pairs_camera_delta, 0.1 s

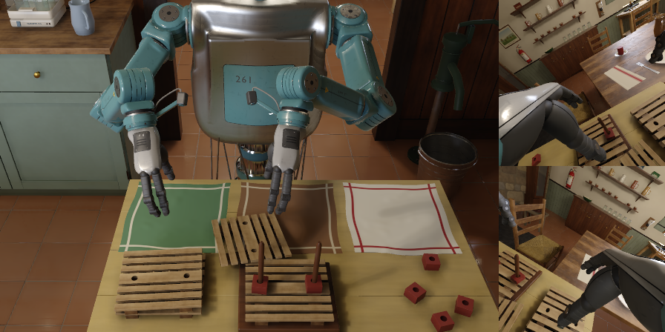R -169 53 1039, 24 77 59, -3 61 -79, 94, tips 15 -8 124, 22 101 126, 4 102 125. L 44 49 1040, -24 78 57, -8 -61 79, 94, tips 15 8 124, 21 -101 125, 4 -101 125. Base. Camera 1779, 0 -78 -62

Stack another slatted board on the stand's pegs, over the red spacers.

R: position x=+14 y=-3 z=+41 rotation rx=-1.1 ry=-1.6 rz=-1.2 grip=-1 thumb thumb_x=+0 thumb_y=+0 thumb_z=+0 index index_x=+0 index_y=-1 index_z=+0 middle middle_x=+0 middle_y=+0 middle_z=+0 | L: position x=+16 y=-8 z=+50 rotation rx=-0.5 ry=-1.5 rz=-1.4 grip=+1 thumb thumb_x=+0 thumb_y=+0 thumb_z=+0 index index_x=+0 index_y=+0 index_z=+0 middle middle_x=+0 middle_y=+0 middle_z=+0 | base forward=+0 left=+0 turn_left=+0.0
